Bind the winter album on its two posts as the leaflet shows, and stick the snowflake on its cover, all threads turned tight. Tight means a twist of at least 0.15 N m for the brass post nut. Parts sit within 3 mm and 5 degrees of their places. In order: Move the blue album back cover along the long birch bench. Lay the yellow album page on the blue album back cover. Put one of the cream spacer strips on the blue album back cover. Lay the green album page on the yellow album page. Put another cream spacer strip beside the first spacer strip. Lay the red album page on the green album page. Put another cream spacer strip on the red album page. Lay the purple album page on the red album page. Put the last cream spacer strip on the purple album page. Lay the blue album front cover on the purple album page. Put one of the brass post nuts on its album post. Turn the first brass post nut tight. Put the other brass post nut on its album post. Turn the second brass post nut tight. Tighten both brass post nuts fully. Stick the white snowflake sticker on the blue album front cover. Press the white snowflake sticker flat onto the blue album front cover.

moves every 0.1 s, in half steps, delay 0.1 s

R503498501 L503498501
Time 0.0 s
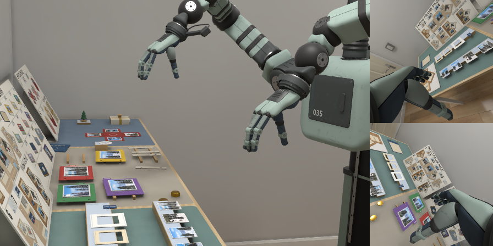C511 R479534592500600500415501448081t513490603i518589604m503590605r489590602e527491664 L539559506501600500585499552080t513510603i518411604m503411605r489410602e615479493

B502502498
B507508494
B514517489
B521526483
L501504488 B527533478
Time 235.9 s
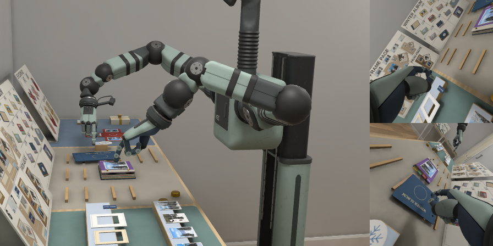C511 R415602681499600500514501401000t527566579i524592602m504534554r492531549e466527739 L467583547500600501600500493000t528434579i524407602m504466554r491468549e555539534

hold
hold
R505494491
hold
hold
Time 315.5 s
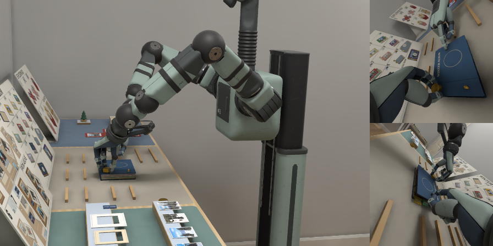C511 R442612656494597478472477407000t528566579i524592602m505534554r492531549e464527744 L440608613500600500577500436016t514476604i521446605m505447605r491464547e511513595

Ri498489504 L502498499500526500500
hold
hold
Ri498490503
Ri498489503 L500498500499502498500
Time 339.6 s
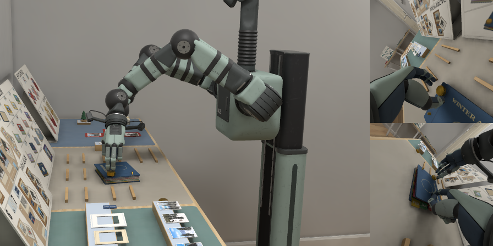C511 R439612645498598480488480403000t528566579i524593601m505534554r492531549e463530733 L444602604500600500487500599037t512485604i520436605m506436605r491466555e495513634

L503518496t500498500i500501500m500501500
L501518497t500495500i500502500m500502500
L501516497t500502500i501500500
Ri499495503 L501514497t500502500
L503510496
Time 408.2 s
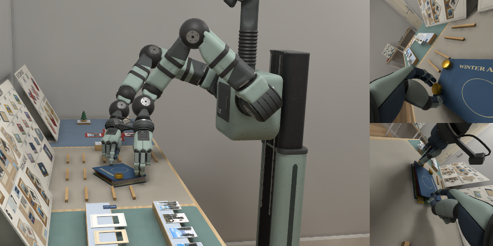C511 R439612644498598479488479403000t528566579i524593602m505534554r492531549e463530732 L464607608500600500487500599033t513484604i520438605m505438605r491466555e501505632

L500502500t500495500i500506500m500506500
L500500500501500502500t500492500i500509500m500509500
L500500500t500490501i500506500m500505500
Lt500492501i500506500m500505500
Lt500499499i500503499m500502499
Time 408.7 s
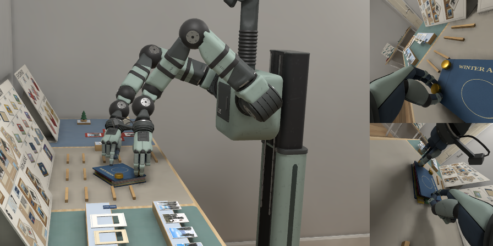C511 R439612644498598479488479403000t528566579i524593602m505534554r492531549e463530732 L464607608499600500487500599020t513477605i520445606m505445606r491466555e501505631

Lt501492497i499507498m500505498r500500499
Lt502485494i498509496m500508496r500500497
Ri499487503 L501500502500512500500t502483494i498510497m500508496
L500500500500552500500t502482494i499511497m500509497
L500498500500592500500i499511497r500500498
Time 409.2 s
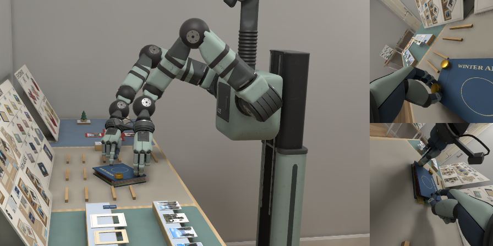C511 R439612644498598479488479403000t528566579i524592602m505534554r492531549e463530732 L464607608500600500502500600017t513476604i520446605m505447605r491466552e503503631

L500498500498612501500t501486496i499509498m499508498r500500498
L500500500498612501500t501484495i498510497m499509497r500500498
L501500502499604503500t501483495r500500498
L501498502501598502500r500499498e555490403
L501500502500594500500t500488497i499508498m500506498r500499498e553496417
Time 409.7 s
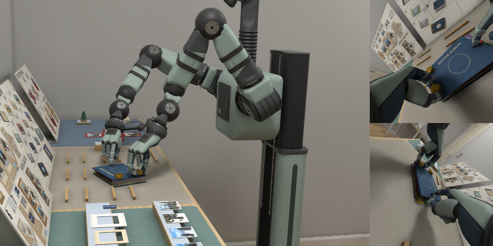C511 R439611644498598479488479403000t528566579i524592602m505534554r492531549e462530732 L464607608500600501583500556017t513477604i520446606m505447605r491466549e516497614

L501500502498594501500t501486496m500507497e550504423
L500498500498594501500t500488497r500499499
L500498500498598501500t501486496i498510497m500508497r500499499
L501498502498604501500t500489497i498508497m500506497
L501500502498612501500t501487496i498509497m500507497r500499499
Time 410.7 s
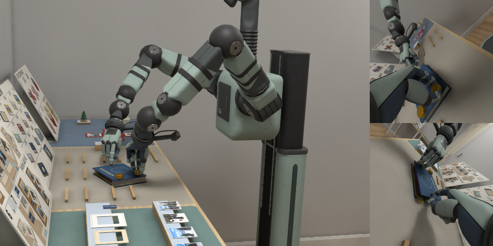C511 R439612644498598479488479403000t528566579i524590603m505534554r492531549e462530733 L464607608499600500525500403011t515473603i520448605m504450604r491464547e518510590

R503514505i500495502 L501500502499614498500
Ri499495502 L501500502497616499500t500485495
L503500501497616499500
L503500501498608501500t500487496i499508498m500506498
Ri499495502 L502500499500572500500t500494498i500503499m500503499
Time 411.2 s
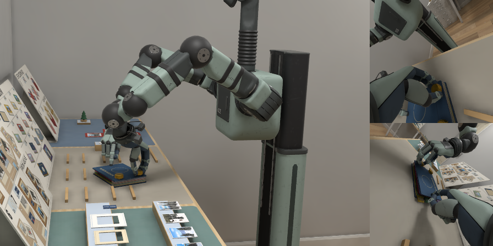C511 R438612644498598479488479403000t528566579i524592602m505534554r492531549e463530733 L464607608499600500430500429015t514476604i520448605m504449605r491464547e500518605

Lt500499500i499500500m500501500
Ri499495501 L502502499500504500500t500499500i499500500m500500499
Ri499494502 Lt499499499m500500499
Li500500499m500499499
Lt499500499i500498499m500498500
L502500499t499505500i500493499m501492500r500501502
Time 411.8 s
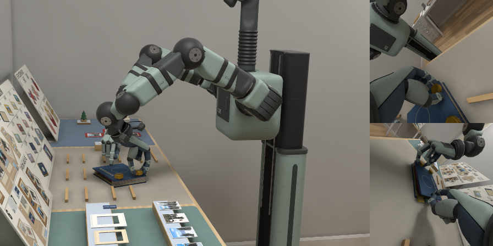C511 R439612644498598480488479403000t528566579i524593602m505534554r492531549e463530733 L464607608500600500421500438020t515478604i520445605m504447605r491464547e498519608

Lt498507500i500491499m501490500r500502505
Li500494500r500502506
Ri500494502 L500500500500496500500t499502501i500498501m501497501r500501505
L500500500500458500500r500500504
L502500499500414500500
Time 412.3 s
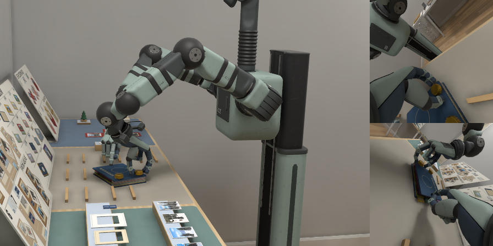C511 R439612644498598479488479403000t528566579i524593602m505534554r492531549e463530733 L464607608500600500424500435035t513485604i520437605m505437605r491466553e499518605

Ri499493502 L504498498502390499500m500501500
L502498499503386501500
L500498500503386501500e576472446
L500498500502386499500
L501500502502386499500
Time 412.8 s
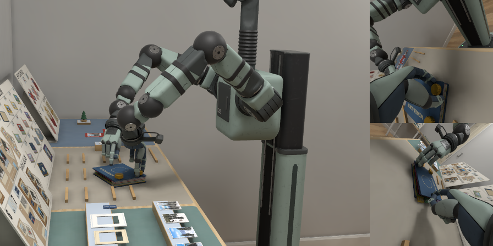C511 R439612644498598479488479403000t528566579i524592602m505534554r492531549e463530733 L464607608500600500513500401034t513484605i520438606m505438605r491466555e518511590

L501500502500386500500
L498500501500386500500
L498498501500386500500
L498498501501386502500
L500500500501386502500e485470547
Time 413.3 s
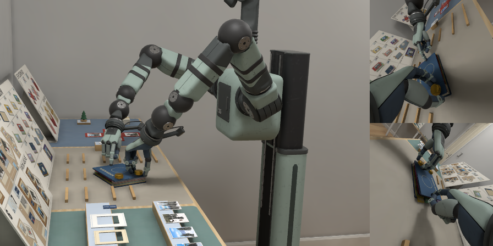C511 R439611644498598480488479403000t528566579i524592602m505534554r492531549e463530733 L464607608501600500592499461034t513484605i520438606m505438605r491466555e528502592

L500500500500394500500e470478550
L498498501500404500500
L498498501500410500500
L499500503500410500500
L499500503500410500500
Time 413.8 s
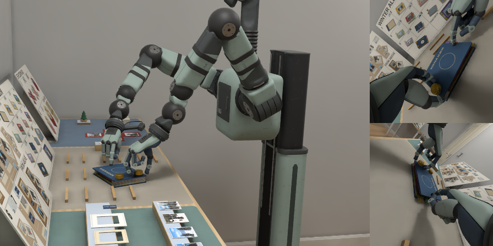C511 R439612644498598480488479403000t528566579i524592602m505534554r492531549e463530732 L464607608500600500588500548034t513484605i520438606m505438605r491466555e516496615

L498500501501402502500
L499500498503392501500e450526577
Ri499493503 L500500500502386499500
L502502499502386499500
L501502502500418500500
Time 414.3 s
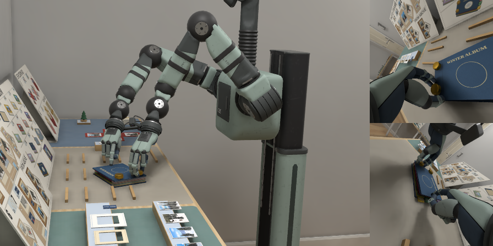C511 R439612644498598480488479403000t528566579i524593602m505534554r492531549e463530732 L464607608500600500514500599034t513484605i520438606m505438605r491466555e504503633

L502500499500462500500
Ri499492503
L504500498
Lt500498500i500502500m500501500
Ri500494502 Lt500495500i500505500m500505500
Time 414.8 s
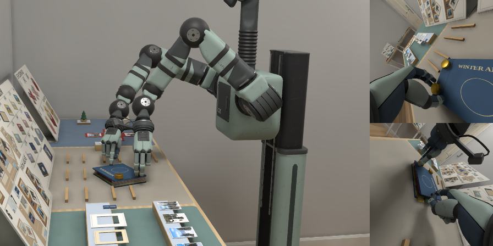C511 R439611644498598479488479403000t528566579i524592602m505534554r492531549e463530732 L464607608500600500487500599033t513484605i520438606m505438605r491466555e502504634

Lt500491500i500509500m500508500
Lt500489500i500506500m500508500
Lt500494500i500502500m500503500
Lt500498499i500504499m500502499
Lt500492497i499507498m500505498
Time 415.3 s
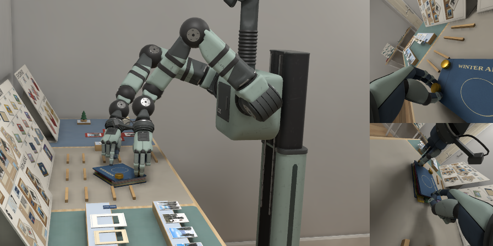C511 R438611644498598479488479403000t528566579i524592602m505534554r492531549e463530732 L464607608500600500487500599019t513476605i520444606m505444606r491466555e502504634

Lt501485495i499511497m500509496r500500498
L500500500500502500500t501481494i498512497m500511496
L500500500500534500500t501482494r500500498
L499500498500578500500r500500498
L500500500500606500500r500500498
Ri499494501 L500498500499614503500r500500498
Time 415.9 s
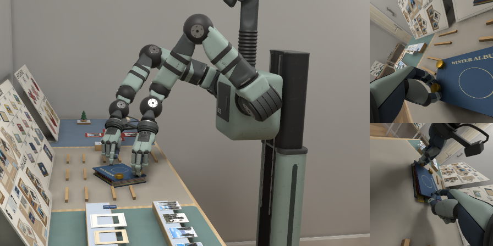C511 R439611644498598479488479403000t528566579i524593602m505534554r492531549e463530732 L464607608501600500533500595017t512475604i520445606m506445605r491466552e507500632

L500498500499610503500
L500500500499600503500m499509496r500500498
Ri499492502 L500500500498594501500e550494405
Ri499494502 L500498500498592501500e553504406
L498498501498590501500t503482494r500499498
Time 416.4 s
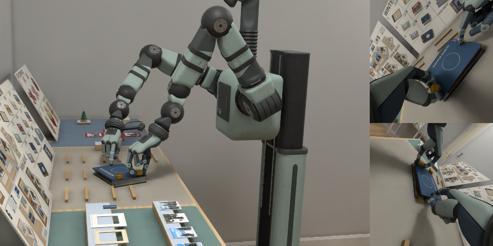C511 R439612644498598480488479403000t528566579i524592601m505534554r492531549e463530732 L464607608500600500594500533017t512475604i520446606m505445605r491466549e520496609

Ri500495502 L498498501500594500500
L498498501500602500500
Ri500495503 L498498501498608501500
Ri500494503 L499498503499612503500m500508497r500499499
Ri499493503 L499498503498614501500
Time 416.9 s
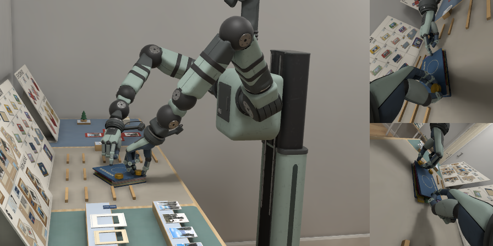C511 R439612644498598480488479403000t528566579i524593602m505534554r492531549e463530733 L464607608500600500584500446017t513476605i520446606m505446605r491465548e528505589

L499498503498616501500
L501498502498618501500
L501498502498616501500
L502498504497616499500
L502498504497616499500
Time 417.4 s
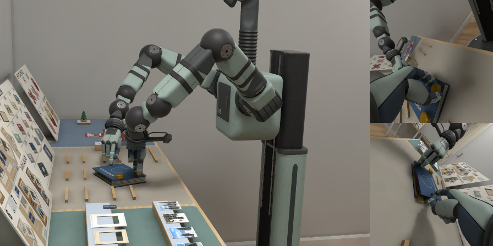C511 R439611644498598479488479403000t528566579i524592602m505534554r492531549e463530733 L464607608499600500494500400017t514476605i520446606m505446605r491464547e512513593

R503512505 L501498502497614499500
L503500501499614498500
L503498501499594498500t500489497i499506498m500504498
L503498501499550498500t500499500i500501500m500501500
Ri499493502 L503498501500514500500t500501500i500499500m500499500
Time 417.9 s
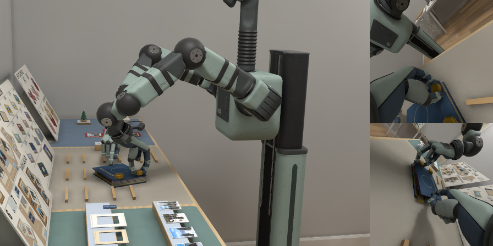C511 R438611644498598480488479403000t528566579i524593602m505534554r492531549e463529732 L464607608500600500421500438019t513476605i520445606m505445605r491464547e498519607

hold
R504514503 Lt500500499i500499500m500499500
Li500499500m500499500
Lt500504500i500496500m500495500
Lt500507500i500493500m500493500r500501504
Lm500495500
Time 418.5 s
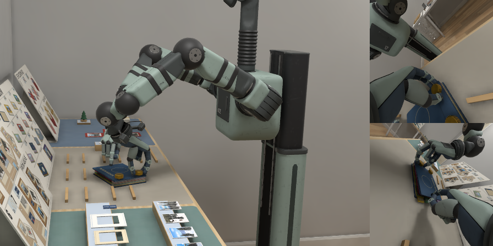C511 R439611644498598480488479403000t528566579i524592602m505534554r492531549e463530732 L464607608500600500421500438026t513480605i520442606m505441605r491464547e498519607

Ri500493502 Lt499503500i500497500r500501504
Lt499500500i500500499r500501504
Lr500501504
Ri500493503 L502500499500480500500
L502500499500436500500r500500502
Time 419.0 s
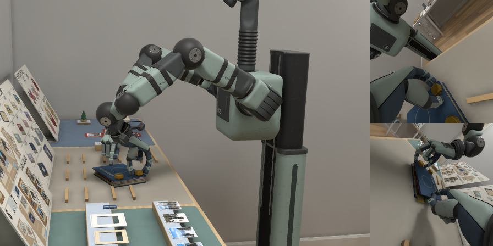C511 R438612644498598480488479403000t528566579i524592602m505534554r492531549e463530732 L464607608500600500422500437033t513484605i520438605m505438606r492466554e499519606

L502500499500400500500r500500501
L502498499503388501500
L503498501503386501500e575472440
L501498502502386499500
L501498502502386499500
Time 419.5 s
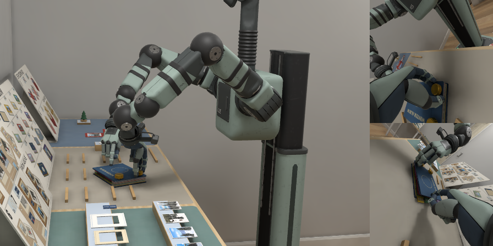C511 R439611644498598480488479403000t528566579i524592602m505534554r492531549e463530733 L464607608500600500502500400033t512484605i520438605m505438606r492466555e516512591

L500500500500386500500
Ri499494502 L500500500500386500500
L498500501500386500500
L498498501501386502500
L498498501501384502500e496466542
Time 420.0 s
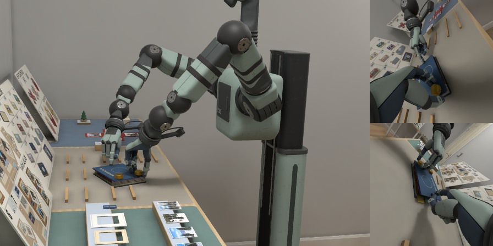C511 R439611644498598480488479403000t528566579i524592602m505534554r492531549e463530732 L464607608501600500588500452033t512484605i520438605m505438606r492466555e529503591

L500500500500390500500e479474548
L498500501500400500500e459480562
L498498501500408500500
L499498503500410500500
L499500503501412502500
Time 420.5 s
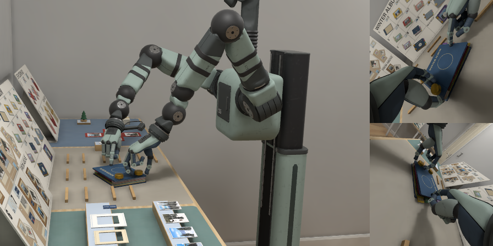C511 R439611644498598480488479403000t528566579i524592602m505534554r492531549e463530732 L464607608500600500591500541033t512484605i520438605m505438606r492466555e518497611

Ri500494502 L498500501501408502500
L500500500502398499500
Ri500493502 L500500500502388499500
L500500500500382500500
L502500499500396500500
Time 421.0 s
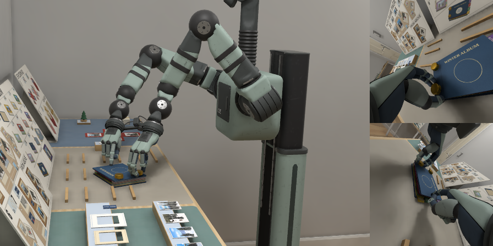C511 R439612644498598480488480403000t528566579i524593602m505534554r492531549e463530732 L464607608500600500524500597033t512484605i520438605m505438606r492466555e505502633

L503502501502440499500
Ri499493502 L502502499502480499500
hold
Ri499496501
hold
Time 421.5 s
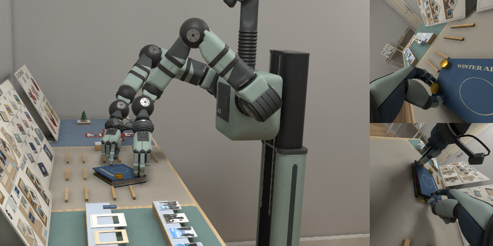C511 R439612644498598480488480403000t528566579i524592602m505534554r492531549e463530732 L464607608500600500487500599033t512484605i520438605m505438606r492466555e502505634

L502500499t500497500i500502500m501503500
R503512501 Lt500493500i500506500m501507500
R503512501i499496502 Lt500490500i500509500m500510500
Lt500494500i500506500m500501499
Lt501494498i499503499m500504498
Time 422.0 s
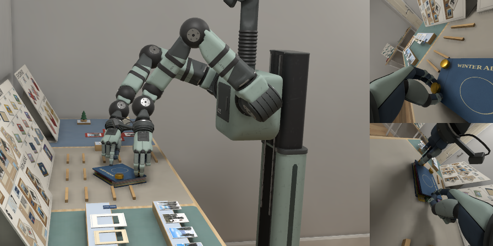C511 R439612644498598480488480403000t528566579i524594601m505534554r492531549e463530732 L464607608500600500487500599020t513476605i521443606m505444606r492466555e502505634

Lt501490496i499505498m500506497r500500498
R504512503i499494503 Lt502483494i498510497m499512496
R504512503i499493503 Lr500500498
Ri500494502 L502500499498518501500i499507498m500508497r500500498
R503514501i500495502 L499500498498560501500r500500498
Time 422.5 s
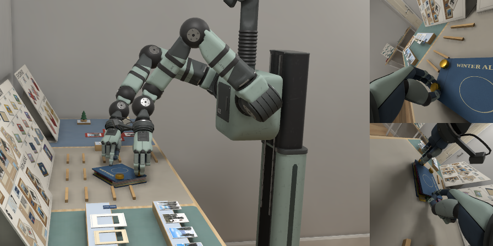C511 R438612644498598480488480403000t528566579i524595601m505534554r492531549e463530732 L464607608500600500491500600010t513470603i520446605m504447604r492466553e502504634

L500498500500598500500i499507498m500507498r500500498e534468473
Ri500495502 L500498500501614502500m500508497r500500498
L500500500501612502500t501488496i499508498r500500498
L500500500499602503500r500500498
L500500500498596501500m500509497r500499498e548492411
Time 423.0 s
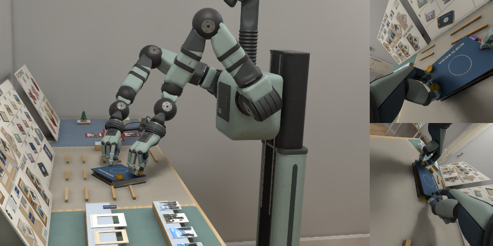C511 R439612644498598480488480403000t528566579i524596601m505534554r492531549e462530732 L464607608500600500574500567009t514470603i520448604m504446605r492466550e513497620

Ri500495502 L498500501498592501500r500499498e551498411
R504514503 L498498501498590501500
L500498500500592500500t500486495i499505499r500499499
Ri500493503 L500498500500598500500t499489496i499503499m501508497r500499499
L500498500499604503500
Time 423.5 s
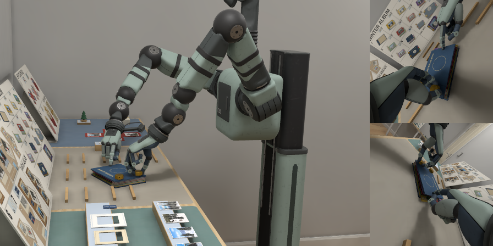C511 R439613644497598480488479403000t528566579i524597600m505534554r492531549e462530732 L464607608501600500600499490011t516471604i520449604m504447605r491464547e527500595

Ri500491503 L498498501499612503500t498486495i499504499m501509497
Ri500490503 L498498501498616501500t498483494i499505499m500510496
Ri500489504 L498498501498616501500t498483494
Ri501490503 L499500503498616501500
L499500503498616501500m501509496
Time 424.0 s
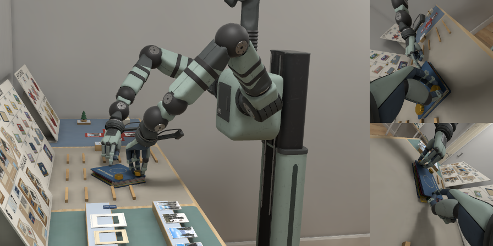C511 R438612644497598479488479403000t528566579i524596600m505534554r492531549e462530732 L464607607499600500544501410014t517474604i520449605m504446606r491464547e523509588

Ri501490504 L499500503497618499500
Ri500488504 L498500505497616499500
L499500507497616499500
L499500507497616499500t495482493i499505498
L499500507497608499500t496486495i499504498m500508497
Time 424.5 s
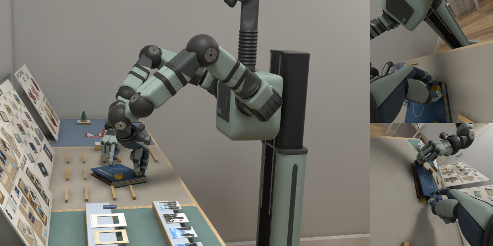C511 R438612643497598479488479403000t528566579i525594601m505534554r492531549e462530732 L464607607499600500444500417015t517474605i520448605m505446606r491464547e503517600

R504516509i500489504 L500500509499570498500t499495499i500501500m500503499
L500500509499530498500t501500500i500500501m500499500
Ri499488504 Lt500501500i500499500
Li500498500m500497500
Ri498491503 Lt498502500i500497500m500497500r500501501
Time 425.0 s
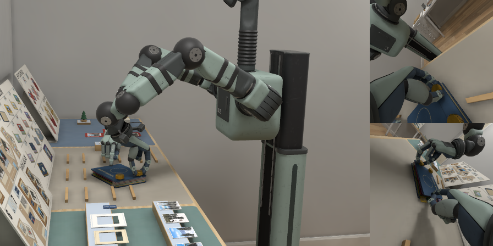C511 R438612644497598479488479403000t528566579i525593602m505534554r492531549e462530732 L464607608500600501421500439018t518476605i520447605m505445606r491464547e498519607

Ri499492503 Lt498504500i500495500m500496500r500501502
Ri499493503 Lt496507500i500493500m500494500r500501504
R504514505i499493502 Li500493500r500502505
Ri499495502 Lt497504500r500501505
R504514503i499495502 Li500498500r500501504
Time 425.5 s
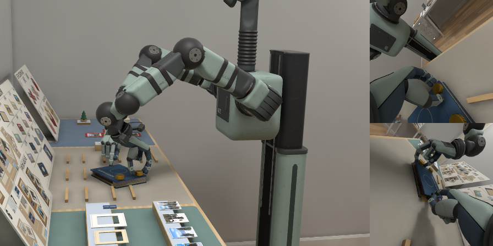C511 R438612644498598480488480403000t528566579i524594601m505534554r492531549e462530732 L464607608500600500421500439032t514483605i520438605m505438606r492466552e498519608

Lr500500503
Ri500496501 L500500500500492500500t499500500
Ri500496501 L500500500500454500500
Ri500494502 L502498499500412500500
Ri499495502 L504498498501388502500
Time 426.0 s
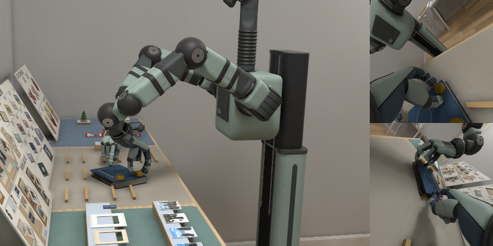C511 R438613644498598480488480403000t528566579i525597600m505534554r492531549e462530732 L464607608500600500445500417033t513484605i520438605m505438606r492466555e503517601

R505512502i499495502 L504498498503384501500
L503498501502386499500e575474444
L499498503502386499500
Ri500496502 L499500503502386499500
R502514504i500495502 L501500502501386502500
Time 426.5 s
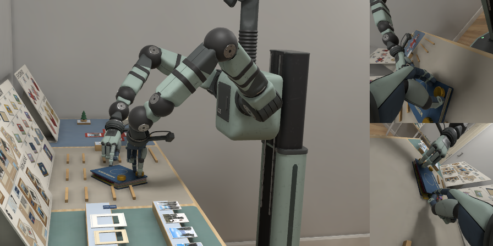C511 R438613644498598480488480403000t528566579i524597600m505534554r492531549e462530732 L464607608500600500545500411035t512486605i520438605m505438606r492466555e522509588

Ri500493503 L501500502500386500500
R504512503 L501498502500386500500
Ri500494503 L501498502500386500500t502496500
L501500502500388500500e480468552
R500504500i500499500 L499500503501396502500e464478555
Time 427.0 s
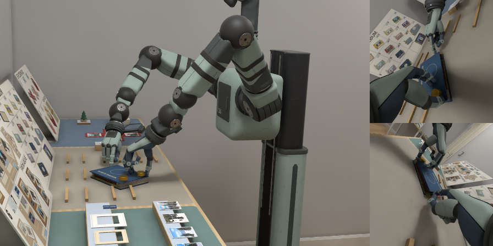C511 R439615644498598481488481403000t528566579i524592602m505534554r492531549e462531731 L464607608501600500600499493034t512484605i520438605m505438606r492466555e528501594

R501502502 L499498503501404502500
R503506501 L501498502500410500500e433480610
L499498503500412500500
R501508502 L499500503500410500500
Ri500498501 L501500502500400500500
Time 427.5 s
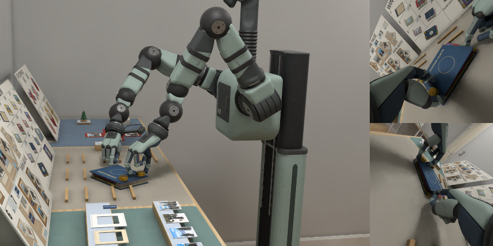C511 R439615644498598481488481403000t528566579i524594601m505534554r492531549e462531731 L464607608500600500573500568033t513483605i520438605m505438606r492466555e513497620

R502508499 L503500501502390499500
R502510499i500498501 L500500500502384499500
Ri500497502 L502502499500388500500
L503502501500422500500
R504510498i500495502 Lm500503499
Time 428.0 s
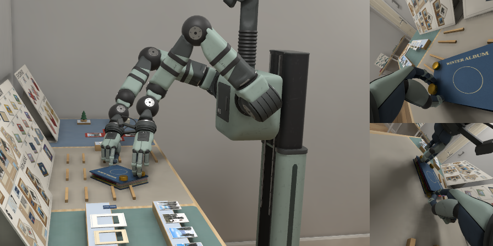C511 R438615644498598480488480403000t528566579i525595601m505534554r492531549e462532731 L464607608500600499490501599034t513483605i520438605m505434606r492466555e502504634

Ri500497501 L503500501m500505499
Ri500497501 L503500501502500499500
Ri500495502
Lm499505499
R503508501
R499500503 L504502498
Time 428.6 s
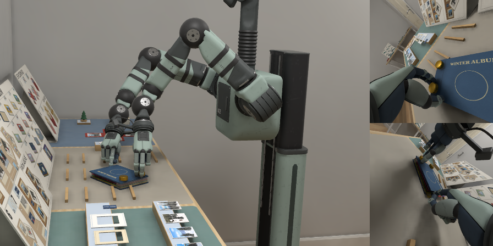C511 R438615644498598480488480403000t528566579i524594601m505534554r492531549e462532731 L464607608500600499486501599035t513483605i520438605m505433606r492466555e502505634

R496490506 L506504495
R497472504i500494502 L508504489
R502458495i499496501 L511502490
R509464472i500501499
R513486449i500503499 L505502496
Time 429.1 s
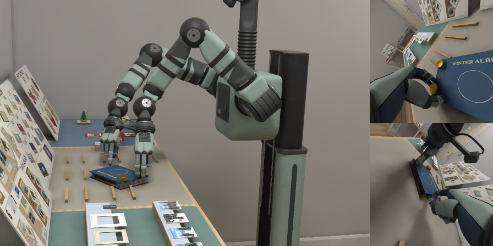C511 R438609642498598482488482402000t528566579i524589603m505534554r492531549e464527730 L465607606500600500487500599033t513484605i520438605m505438605r492466555e503504632

R516500441i500504499 Lt499500499
R517506443 Lt499499499
R512514461
R507520481
R503514496
